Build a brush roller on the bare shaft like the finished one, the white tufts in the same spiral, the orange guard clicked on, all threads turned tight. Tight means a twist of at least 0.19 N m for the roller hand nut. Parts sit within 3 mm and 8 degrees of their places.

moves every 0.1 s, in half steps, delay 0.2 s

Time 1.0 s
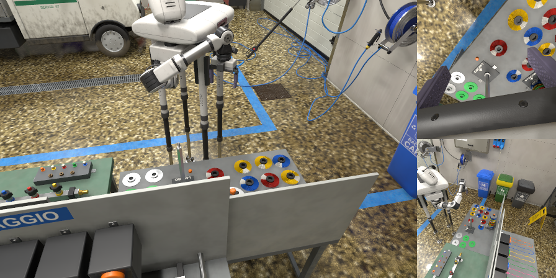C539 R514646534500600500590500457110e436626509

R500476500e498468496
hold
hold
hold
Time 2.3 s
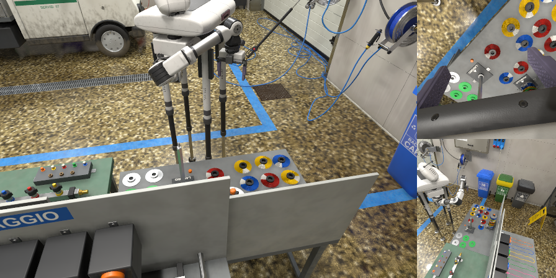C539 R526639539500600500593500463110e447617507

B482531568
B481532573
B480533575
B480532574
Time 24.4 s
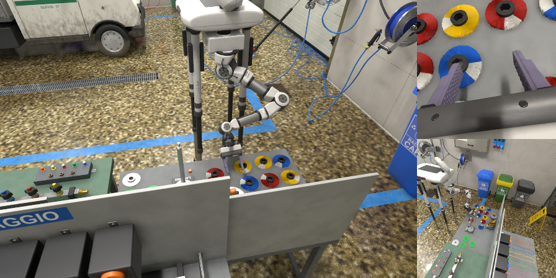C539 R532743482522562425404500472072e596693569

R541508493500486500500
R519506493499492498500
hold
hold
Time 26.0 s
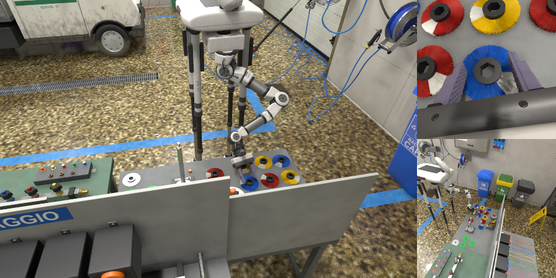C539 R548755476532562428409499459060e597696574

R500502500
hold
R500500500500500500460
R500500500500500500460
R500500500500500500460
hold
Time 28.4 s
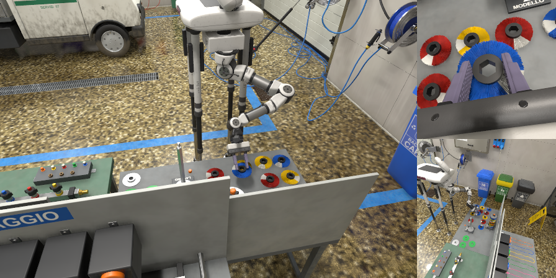C539 R535729475513561422401500483042e602680570

R428410494500528500500e491446464
R426412495500530500500
R423414494500530500500
R422414492500530500500
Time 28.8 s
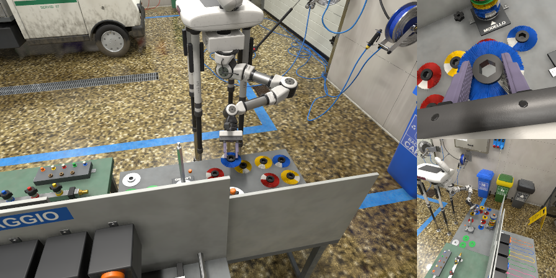C539 R520709473497562421400500504042e601667562

R419418491500532500500
R418420492498532501500
R415422491499532503500
R411428491501534502500
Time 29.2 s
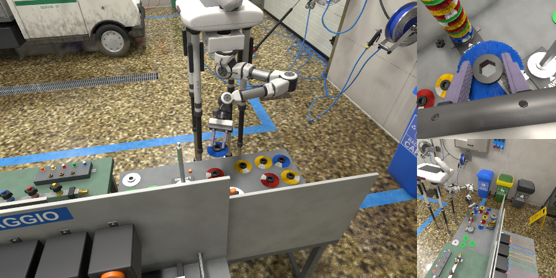C539 R503691472479562424404501527042e597653554

R403438490500534500500
R399448490498534501500
R402468491498530501500
R411490491500524500500
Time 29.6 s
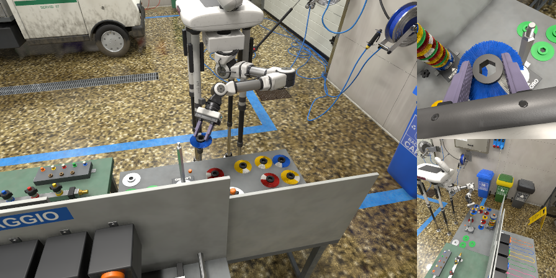C539 R483676470461562432413500549042e590643545

R432504494500516500500
R455510496
R479508497498502501500
hold
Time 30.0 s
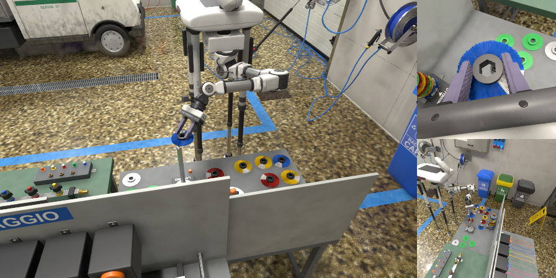C539 R464672469449562440423500564042e579642535

hold
hold
hold
hold
hold
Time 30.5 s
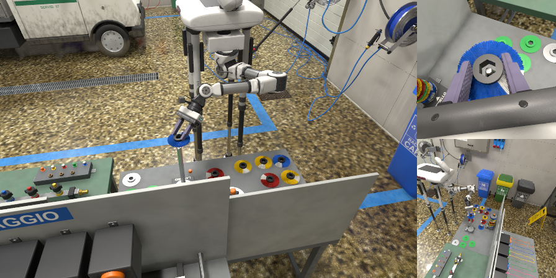C539 R461673468449561440424500565042e577643533

R503498501
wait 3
R495504494500502500500
R492510488
R494522492
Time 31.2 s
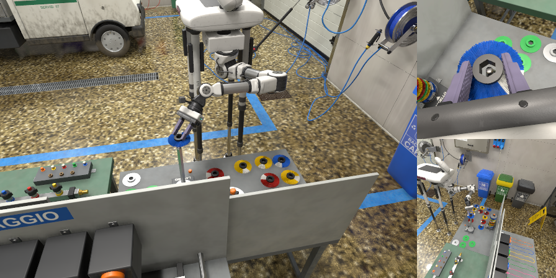C539 R461673468449561440424500565042e577643533

R496532497
R500536500
R500532500500502500500
R501528502
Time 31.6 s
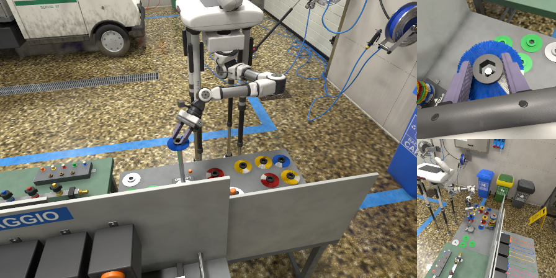C539 R460677467448561440425500566042e576645532

R500526500
R500538500
R498554501
R500572500
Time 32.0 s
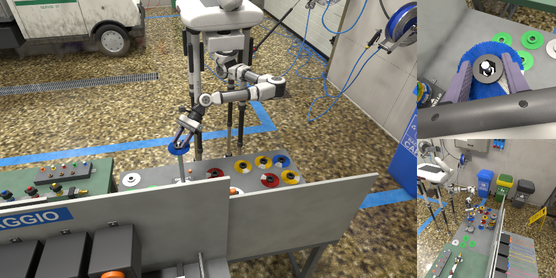C539 R460683467448561441425500566042e577649532

R500588500
R500596500
R498594501
R498594501
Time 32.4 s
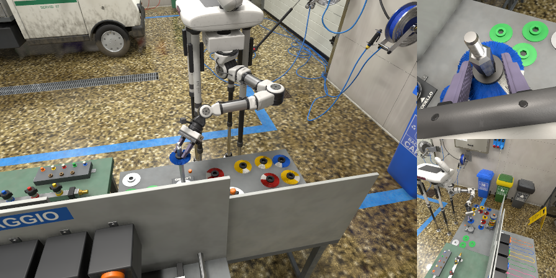C539 R460701467448561441425500566042e577659531

R498594501
R498596501501500502500
R498596501
R500596500
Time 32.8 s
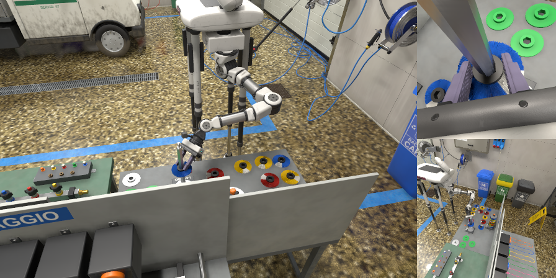C539 R461722466448562441425501566042e576673533

R498592501
R498576501
R498558501
R498536501
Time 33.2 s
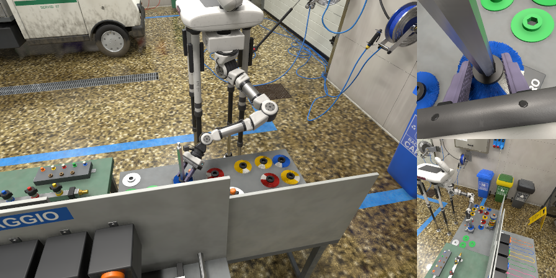C539 R461742466448561441425500566042e574687536

R498520501500500500530
R498504501
R498496501
hold
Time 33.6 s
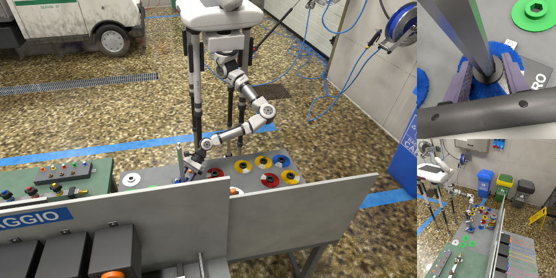C539 R461749466448561441425500566042e572692537

hold
hold
hold
hold
R515494513500494500500
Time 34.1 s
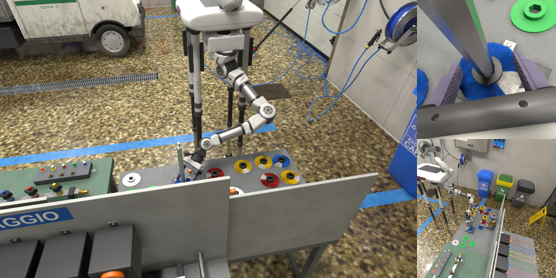C539 R460748467448561441425500566072e572692537

R533490526500490500500e528518533
R555488535500484500500e541524551
R572490538500478500500e547524563
R588494537500474500500e553522574
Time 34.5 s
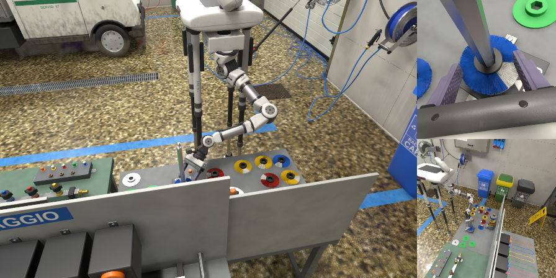C539 R465747470451561438422500562072e575694540

R598496534500472500500e552520581
R602500534502472499500e551514584
R603500531502472499500e547508584
R604502529500472500500e543504586
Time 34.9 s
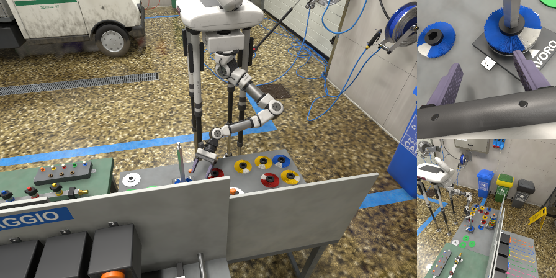C539 R485746478463561430411500546072e586699556

R605504530500472500500e539502588
R605504530500472500500e535498588
R605504530500474500500e529494589
R605502530502474499500e524490589
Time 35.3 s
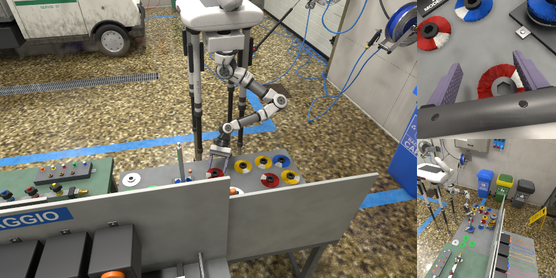C539 R504746484477561425404499529072e595700575

R604502533502472499500e519488587
R603502536500472500500e513486585
R603502536499472498500e513484585
R601500537500472500500e508482583
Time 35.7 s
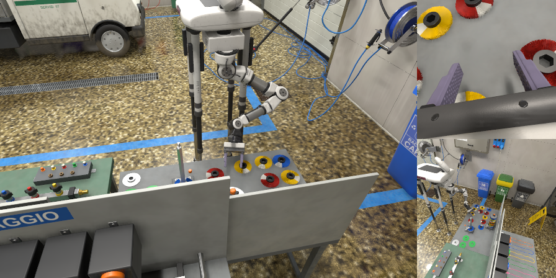C539 R530746492494562422400499507072e601698594

R600500539500472500500e503480581
R599498542500474500500e498478581
R600498544502474499500e495480579
R601496546502472499500
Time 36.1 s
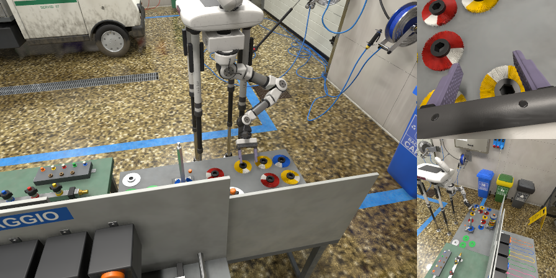C539 R552746501510561422401499486072e603694613

R599494546500470500500
R598494549500470500500
R595494551500470500500e479484566
R588494546499470498500e479492555
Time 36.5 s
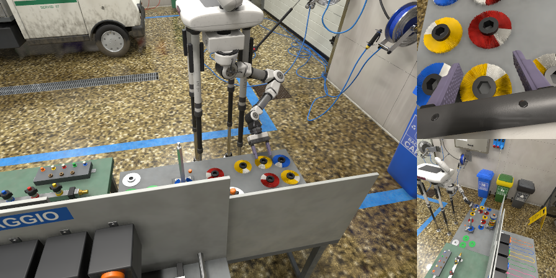C539 R573745511526562426406499466072e601689629

R578496539499472498500e482496540
R557502525502478499500e489502523
R535506512502486499500
R514504502500492500500
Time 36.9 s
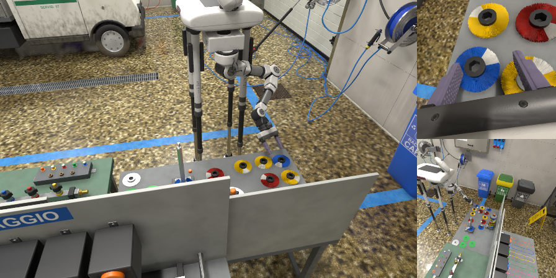C539 R591744520541561433415500447072e597686641

R504502498
hold
R500500500
R502504499500500500488
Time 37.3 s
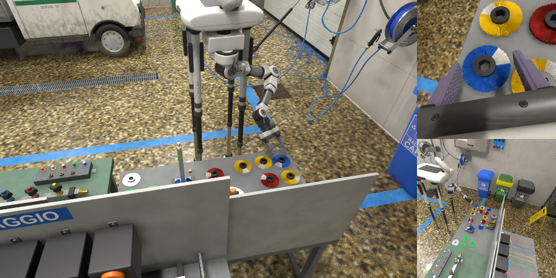C539 R594745521545562435418500443072e596687642

R515522490
R529542479
R529552481
R519550488
R508536494e492524493
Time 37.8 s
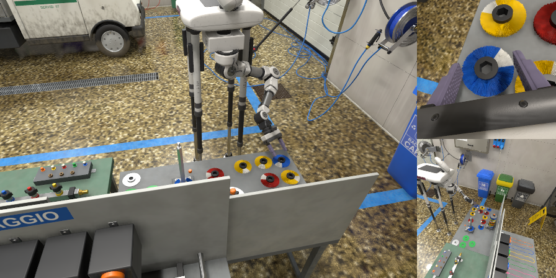C539 R597748519545562435418500443072e597689640

R504522498e492518497
R500512500
hold
R500500500
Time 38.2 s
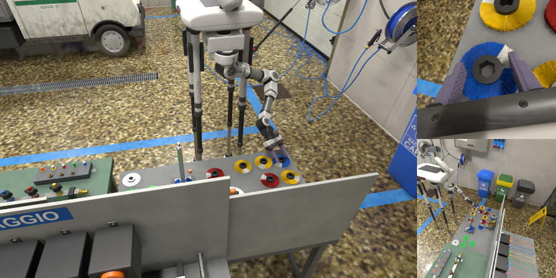C539 R600758517545562435418500443060e595693638

R500500500500500500460
R500500500500500500460
R500500500500500500460
hold
R500500500500500500460
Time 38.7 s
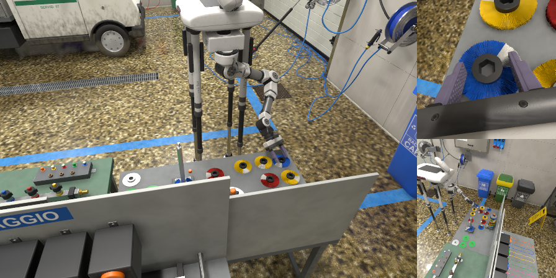C539 R600758517545562435418500443059e595694638

R500500500500500500490
R500500500500500500490
R500500500500500500490
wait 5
R496480496500506500500
R490458489500514500500
R477440476500520500500
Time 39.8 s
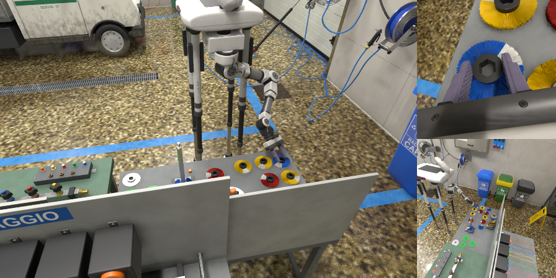C539 R600758517545562435418500443042e595694638

R461430462500522500500e533446472
R445426452500524500500e534448461
R436426447500528500500e533444445
R429428444500528500500e532446439
